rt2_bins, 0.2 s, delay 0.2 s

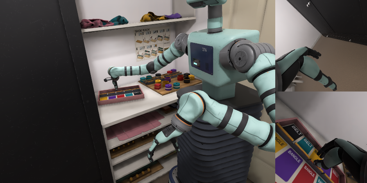R 480 -601 70, -7 -3 -100, -6 -100 4, 15, tips 13 26 105, 18 53 105, 4 53 105. L 417 309 163, 0 0 -100, -100 0 0, 81, tips 13 10 103, 18 -89 104, 3 -90 105. Base. Camera 575 722 590, -19 -90 -40, -97 24 -9

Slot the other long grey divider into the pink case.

0 128 128 128 128 128 128 207 128 128 128 128 128 128 128 128 128 128 128 128 128 128 128 0 128 128 128 128 128 128 128 128 128 128 128 128
